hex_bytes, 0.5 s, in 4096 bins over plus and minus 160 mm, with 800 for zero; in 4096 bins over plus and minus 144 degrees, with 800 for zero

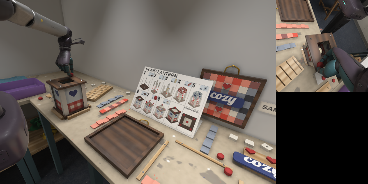R -416 249 800, 0 95 32, 0 32 -95, 9, tips 16 31 124, 16 64 125, 6 45 63, -10 43 56, -22 42 51. Base. Camera 466, 2 41 91, 100 -4 0

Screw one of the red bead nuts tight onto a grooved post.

800800800800800800C297EB6E482A7F18FF82A8017FC8448028018378047E481C800800800
